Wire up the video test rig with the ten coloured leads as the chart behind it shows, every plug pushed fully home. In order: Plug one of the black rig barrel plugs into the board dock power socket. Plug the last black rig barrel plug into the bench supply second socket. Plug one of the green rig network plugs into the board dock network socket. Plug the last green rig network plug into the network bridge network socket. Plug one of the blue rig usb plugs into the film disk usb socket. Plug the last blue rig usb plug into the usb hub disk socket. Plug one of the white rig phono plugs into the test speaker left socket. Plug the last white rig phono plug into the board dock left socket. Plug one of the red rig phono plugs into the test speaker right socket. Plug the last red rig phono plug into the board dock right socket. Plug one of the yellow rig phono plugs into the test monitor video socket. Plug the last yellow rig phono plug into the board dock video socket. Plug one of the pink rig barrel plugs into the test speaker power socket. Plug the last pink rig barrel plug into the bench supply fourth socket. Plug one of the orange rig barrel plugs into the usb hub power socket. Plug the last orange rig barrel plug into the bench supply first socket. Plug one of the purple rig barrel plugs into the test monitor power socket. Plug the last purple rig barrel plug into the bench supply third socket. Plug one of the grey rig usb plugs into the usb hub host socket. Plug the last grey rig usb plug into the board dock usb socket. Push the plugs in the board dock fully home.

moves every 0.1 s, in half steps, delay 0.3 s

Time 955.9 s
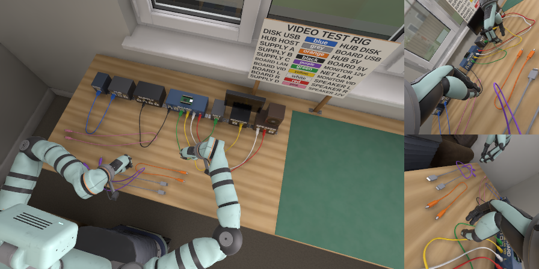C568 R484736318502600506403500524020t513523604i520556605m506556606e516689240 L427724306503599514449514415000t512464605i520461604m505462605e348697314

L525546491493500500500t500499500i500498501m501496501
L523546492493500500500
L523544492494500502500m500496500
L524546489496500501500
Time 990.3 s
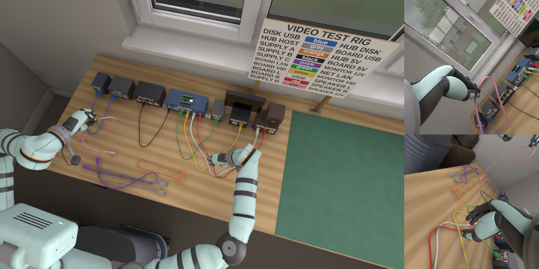C568 R513732310501600506403500524020t513523604i520556605m506556606e518687234 L411674331512589543460544420000t511467605i519463604m505458606e331676311

L553548482495504503500
L551550483495504503500
L551550483492504503500
L553548482492506503500
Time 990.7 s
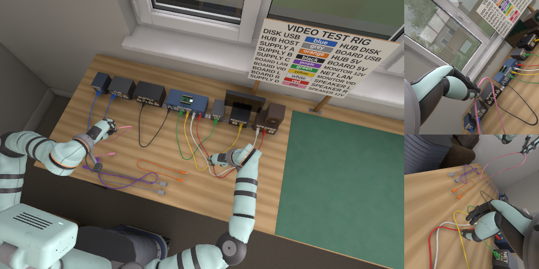C568 R513732310501600506403500524020t513523604i520556605m506556606e518687234 L424686327511592539456539419000t511466605i519463604m505458606e342680312

L553548482495506503500
L552548481495504503500
L547548484495504503500
L543546486494502502500
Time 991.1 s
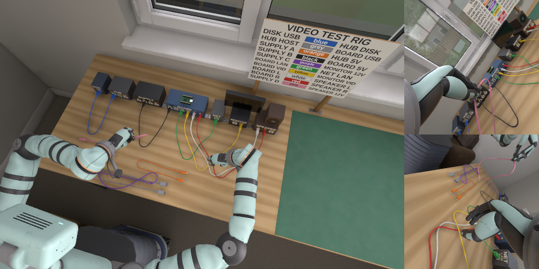C568 R513732310501600506403500524020t513523604i520556605m506556606e518687234 L436698324509594533452533419000t511466605i519463604m505458606e352685311

L536546489494502502500
L530544488491502501500
L527542490491502501500
L523544492491500501500
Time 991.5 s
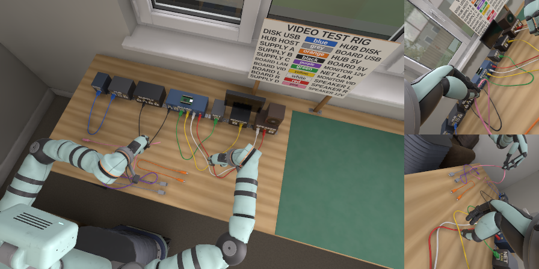C568 R513732310501600506403500524020t513523604i520556605m506556606e518687234 L447709321507596529450528418000t511466605i519463604m505458606e362691310

L523544492491500501500
L525544491492500503500
L526544492494500502500
L526544492493500500500
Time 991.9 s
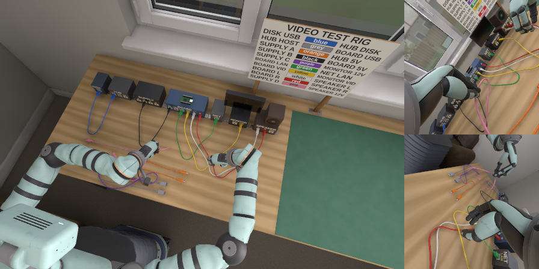C568 R513732310501600506403500524020t513523604i520556605m506556606e518687234 L453720320506598521450521416000t511466605i519463604m505458606e367697308

L525544491491500501500
L523544492491502501500
L523544492491502501500
L525544491492500503500
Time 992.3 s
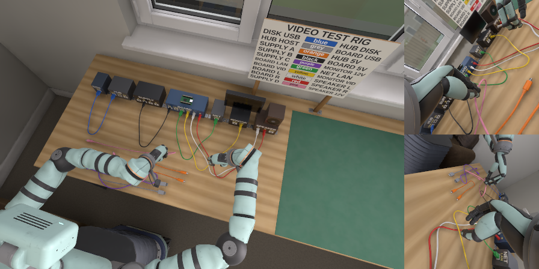C568 R513732310501600506403500524020t513523604i520556605m506556606e518687234 L460731318504599515450515415000t511466605i519463604m505458606e373702305

L525544491492500503500
L525544491491500501500
L525544491491500501500
L523544492493500500500
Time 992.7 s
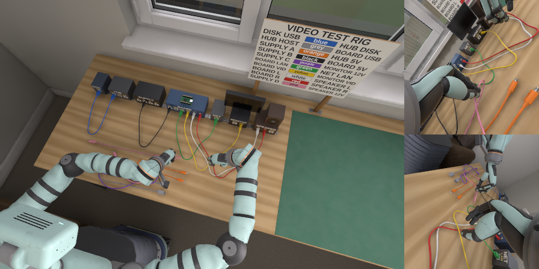C568 R513732310501600506403500524020t513523604i520556605m506556606e518687234 L466742317501600508449508414000t511466605i519463604m505458606e378707301

L522540493493500500500
L517532494494500502500e524504477
L509516496e516496487
L501502497e505498497
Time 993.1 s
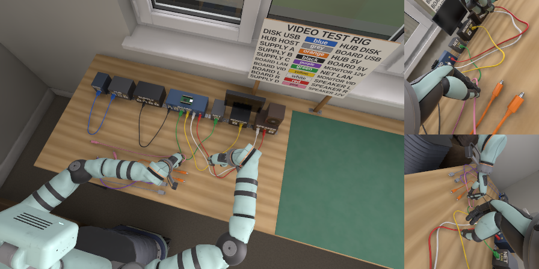C568 R513732310501600506403500524020t513523604i520556605m506556606e518687234 L472752315500600502449501414000t511466605i519463604m505458606e384711295

Le501502497
hold
hold
hold
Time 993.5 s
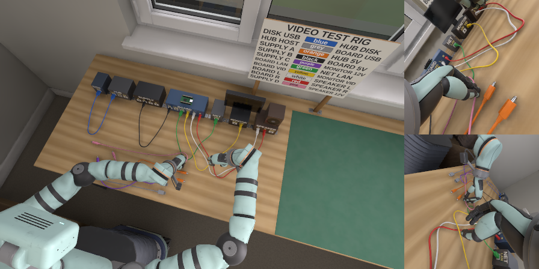C568 R513732310501600506403500524020t513523604i520556605m506556606e518687234 L473755315499600500449500414000t511466605i519463604m505458606e386711294

hold
hold
hold
L499494498
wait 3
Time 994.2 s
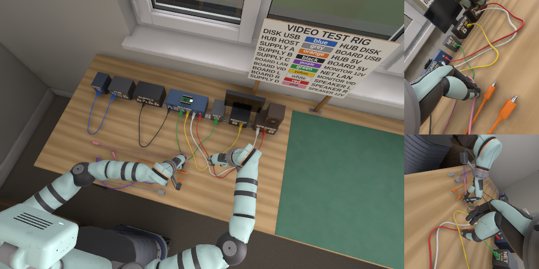C568 R513732310501600506403500524020t513523604i520556605m506556606e518687234 L473755315500600500449500414000t511466605i519463604m505458606e386711294

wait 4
Lt502490496i499500500m500505497
Lt502498499i502493502m501497499
Lt501508499i501486502m501489499
Lt501511499i501486501m500487499
Lt499513500i500491500m500487500
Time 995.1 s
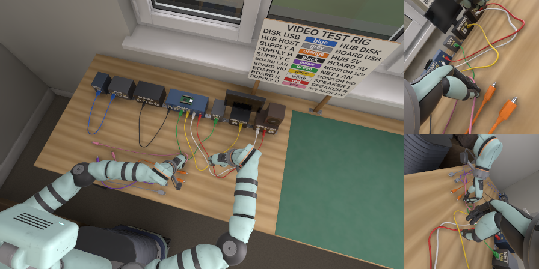C568 R513732310501600506403500524020t513523604i520556605m506556606e518687234 L474754315500600500449500414000t512466605i519461604m505458606e386711294

Lt500508500i500491499
Lt500503500i500495500m500497501
hold
L497488499m500501500
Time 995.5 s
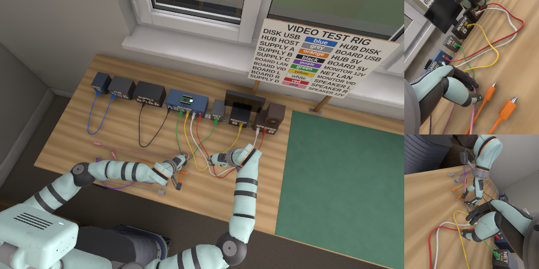C568 R513732310501600506403500524020t513523604i520556605m506556606e518687234 L474754315500600500449500414019t513477604i520448605m506444605e386711294

L496474498
L496472498
L497482499m500501500
hold
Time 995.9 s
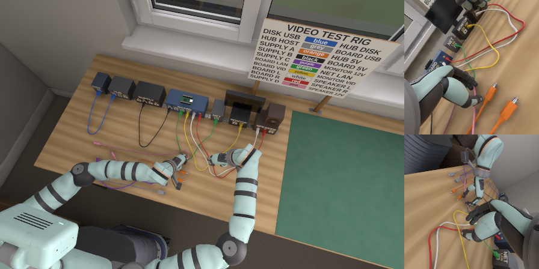C568 R513732310501600506403500524020t513523604i520556605m506556606e518687234 L474752315500600500449500414021t513477604i520445605m505443605e386710294

hold
hold
L496482498t500505500i500494500m500494500
L496468498t500511500i500488500m500489500
L496464498t500516500i500483500m500484500
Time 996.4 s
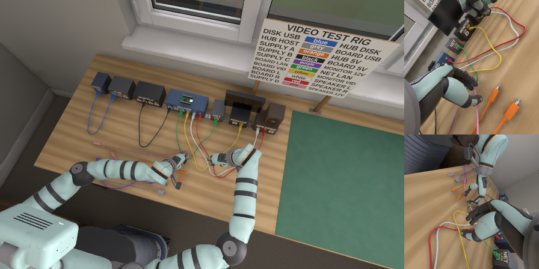C568 R513732310501600506403500524020t513523604i520556605m506556606e518687234 L474750315500600500449500414020t513477604i520445605m505444605e386709294

L496462498t500517500i500483500m500484500
L496462498
L496468498
L498480497
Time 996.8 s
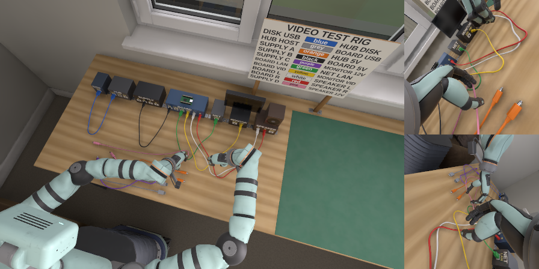C568 R513732310501600506403500524020t513523604i520556605m506556606e518687234 L473745315500600500449500414045t513489604i520432606m506432606e386705295

hold
hold
L497496499
hold
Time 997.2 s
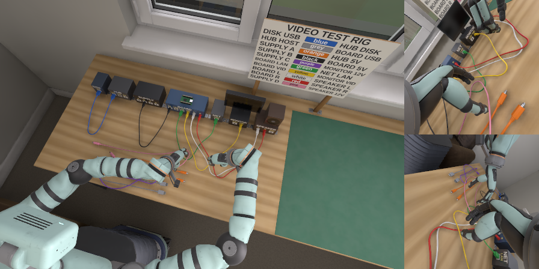C568 R513732310501600506403500524020t513523604i520556605m506556606e518687234 L474740315500600500449500414062t513498604i520423606m506424606e386703294

L496496498
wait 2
L476496504t500496500i500502500m500503500
L454496511500498500500t500491500i500507500m500508500
L434496519499494498500t500487500i500511500m500512500
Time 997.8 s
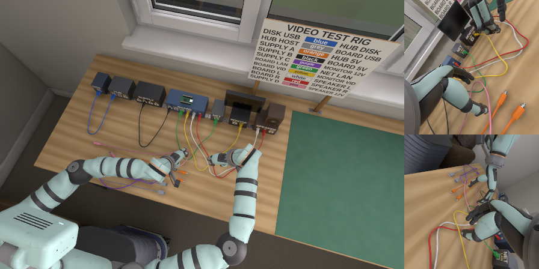C568 R513732310501600506403500524020t513523604i520556605m506556606e518687234 L474739315500600500449500414063t513498604i520423606m506423606e386703294

L417496523499492498500t500488500i500511500m500512500e431506548
L402496528498492501500t500489500i500511500m500512500
L392496532499492503500t500490500i500512500m500506500
L386496534499490503500i500506500m500506500
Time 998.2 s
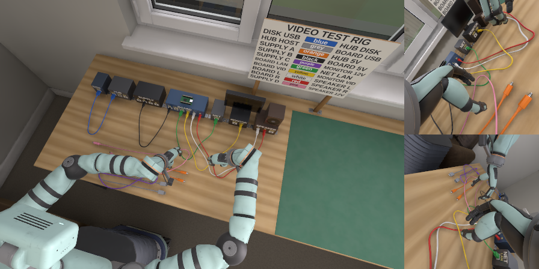C568 R513732310501600506403500524020t513523604i520556605m506556606e518687234 L463739318501600500451501413045t513489604i520431606m506432606e374705304

L385498532498490501500t500497500i500505500m500504500
L386498534498490501500t500501500m500502500
L388498533499490503500t500496499i499505499m500503499
L388498533499490503500t500499500i500501500m500501500
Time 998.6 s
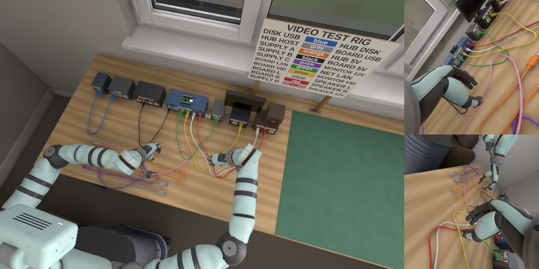C568 R513732310501600506403500524020t513523604i520556605m506556606e518687234 L439739325501600501457501410024t513479605i520442606m506442606e352707312

L386500534499492503500t500497499i500502499m500503499
L386502534498492501500t500500501i500499500m500499500
L386502534498490501500i500499500m500499500
L388502533499490503500t500501500m500499500
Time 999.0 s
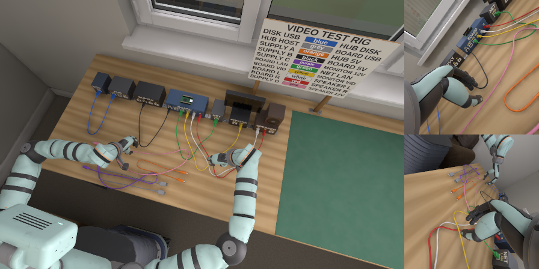C568 R513732310501600506403500524020t513523604i520556605m506556606e518687234 L415740332501600501464501407019t513477604i520446605m505445605e328707314

L389502532499490503500
L399502528498492501500
L414500525500492500500
L434500519
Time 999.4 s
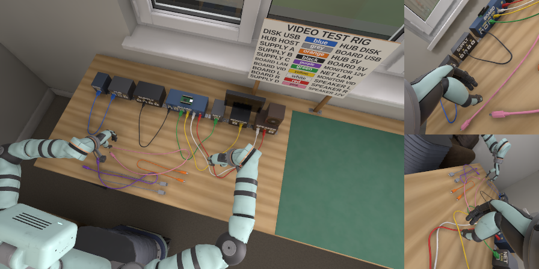C568 R513732310501600506403500524020t513523604i520556605m506556606e518687234 L390741339500600500470501405020t513477605i520445605m505444605e306706309

L453500512501496502500
L476498506
hold
hold
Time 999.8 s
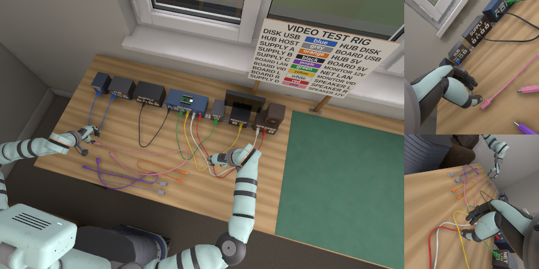C568 R513732310501600506403500524020t513523604i520556605m506556606e518687234 L373742344500600500474501403020t513477604i520445605m505444605e293705302

hold
hold
hold
hold
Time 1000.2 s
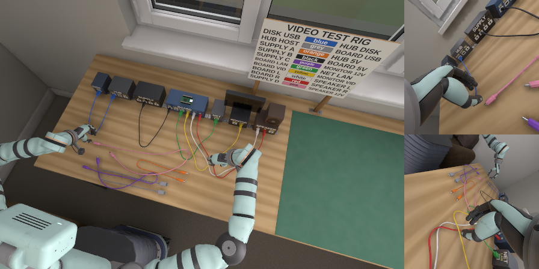C568 R513732310501600506403500524020t513523604i520556605m506556606e518687234 L371742345500600501475501403020t513477604i520445605m505444605e293705302

hold
hold
L499498498
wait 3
L502512492
L506526487500498500500
L506534487
L505536485499498498500
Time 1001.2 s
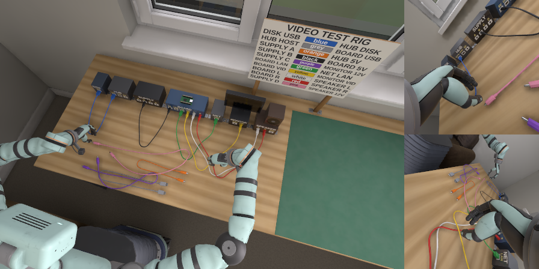C568 R513732310501600506403500524020t513523604i520556605m506556606e518687234 L372743344500600501475500403020t513477604i520445605m505444605e293705302

L502534489
L501528494
L499520498
L499514498
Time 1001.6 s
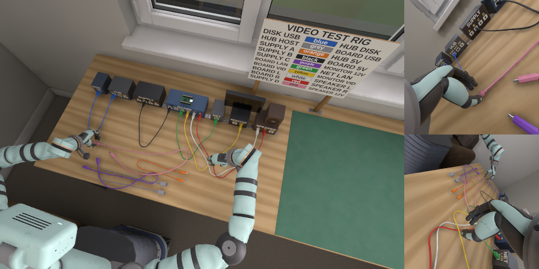C568 R513732310501600506403500524020t513523604i520556605m506556606e518687234 L373751342500600500477500403020t513477604i520445605m505444605e294710302

hold
L499500498
hold
hold
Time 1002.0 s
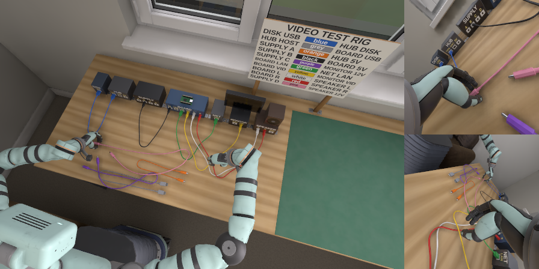C568 R513732310501600506403500524020t513523604i520556605m506556606e518687234 L373755342500600500477500403020t513477604i520445605m505444605e294712302

hold
Lt500499501i500499500
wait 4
Lt500493499i500505500m500505500
hold
Li500505500
Lt500495500i500505500m500505500
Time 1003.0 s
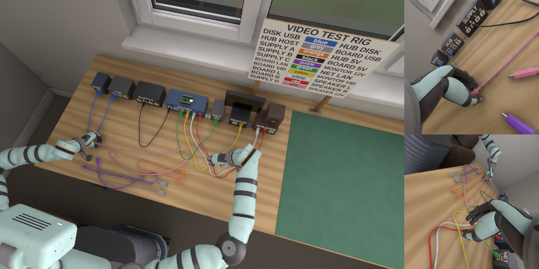C568 R513732310501600506403500524020t513523604i520556605m506556606e518687234 L373755342500600500477500403019t513477605i520445605m505445605e294712302

Lt500496500i500505500m500505500
Lt500495500i500505500m500505500
Lt500500499i500505500m500499500
Lt500495499i500502500m500502499
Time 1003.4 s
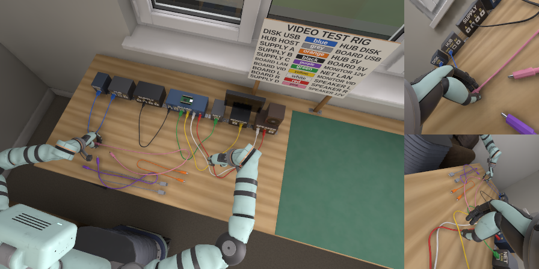C568 R513732310501600506403500524020t513523604i520556605m506556606e518687234 L373755341500600500477500403009t512472605i520451605m506450606e294712302

Lt501487496i499504498m499506497
Lt502480493i498507497m499510496
L498492497t503479492i498508496
L499474498t502479492i498509496m499510495
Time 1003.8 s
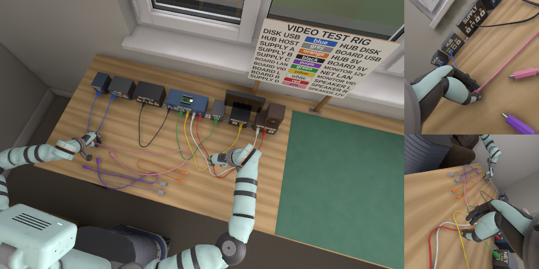C568 R513732310501600506403500524020t513523604i520556605m506556606e518687234 L373755342500600500477500403007t512472605i520453606m506451605e294712302

L506456498501508502500
L517442494501522502500
L531442489500536500500
L544452488500550500500
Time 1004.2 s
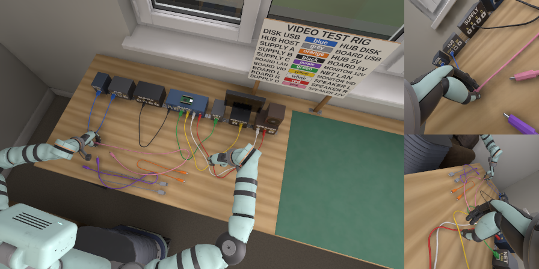C568 R513732311501600506403500524020t513523604i520556605m506556606e518687234 L374750342500600500474500403005t512470605i520453605m505452605e294710302

L552460488500558500500
L553464487500558500500
L549464487502554499500
L542468487502548499500
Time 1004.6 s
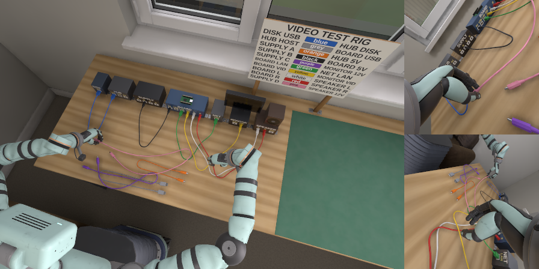C568 R513732310501600506403500524020t513523604i520556605m506556606e518687234 L383740339499600500442500419005t512470605i520453605m504452605e297707304

L534474490500538500500
L524480494500528500500
L513488494499518498500
L505494497
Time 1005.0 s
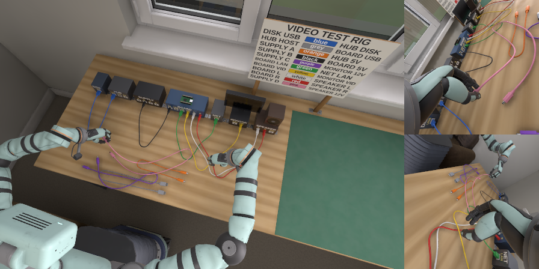C568 R513732310501600506403500524020t513523604i520556605m506556606e518687234 L393733337499600501417500445005t512470605i520453605m504452605e304707308

L499496498
hold
hold
hold
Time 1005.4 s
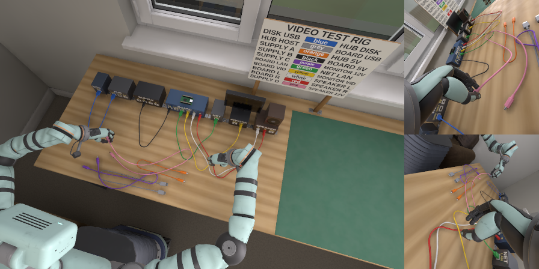C568 R513732310501600506403500524020t513523604i520556605m506556606e518687234 L395732337500600501413500452005t512470605i520453605m504452605e305707308

hold
B501497500
B503490500
B505483500
L506498498501500502500 B507477500
B509471500
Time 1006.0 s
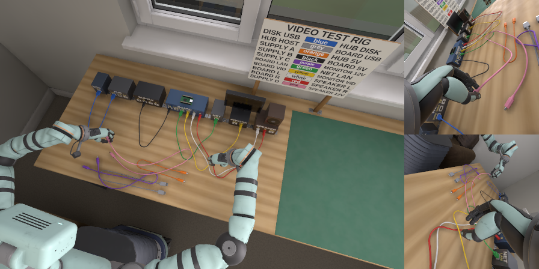C568 R514731311502600506403500524020t513523604i520556605m506556606e520687234 L396732337500600501413501451005t512470605i520453605m504452605e307707308

B511465499
B513459499
B515453500
B516448500
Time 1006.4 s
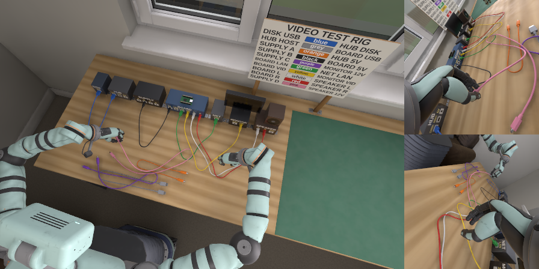C568 R528732311502600506403500525020t513523604i520556605m506556606e533687235 L410732338499600501413500452005t512470605i520453605m504452605e321707309

B517444499
B518441499
B519438499
B520435499
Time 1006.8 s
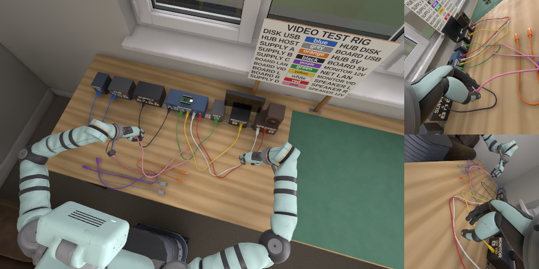C568 R552732312502600506403500525020t513523604i520556605m506556606e557687236 L434732339499600501412500452005t512470605i520453605m504452605e345707310

L501496497 B521434500
B521433500
B521433499
B521434499
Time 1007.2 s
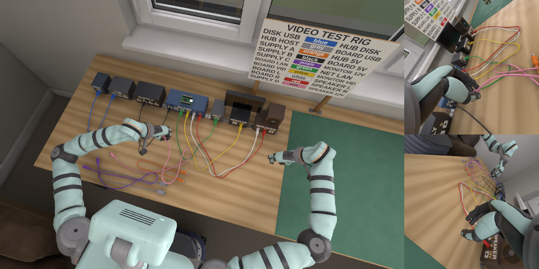C568 R578732313502600506403500525020t513523604i520556605m506556606e579687236 L461732339499600501412500452005t512470605i520453605m504452605e367707311

B520435499
B520436499
B519439500
B518442500
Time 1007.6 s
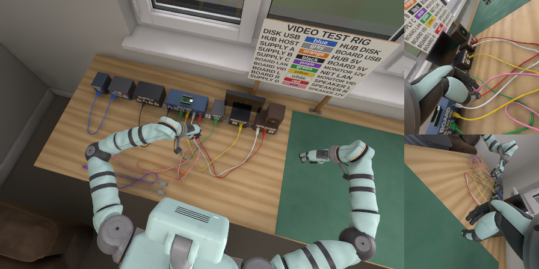C568 R614732314501600506403500525020t513523604i520556605m506556606e618687237 L496732341499600501412500452005t512470605i520453605m504452605e406707313

B517446499
B515451499
B513456500
B512461500
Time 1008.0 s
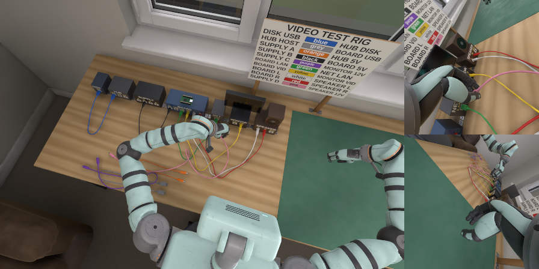C568 R641732315501600506403500525020t513523604i520556605m506556606e645687238 L524732342499600501412500452005t512470605i520453605m504452605e433707314

B510467499
B509473499
B507480500
B504486500
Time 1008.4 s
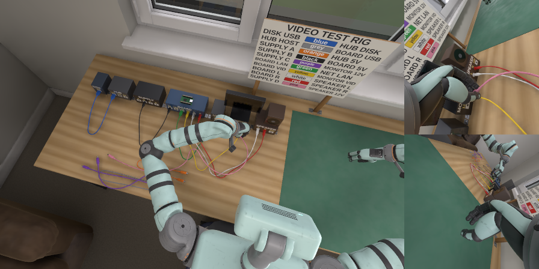C568 R660732315501600506403500525020t513523604i520556605m506556606e664687238 L542732342499600501412500452005t512470605i520453605m504452605e452707315

B502493500
hold
hold
hold
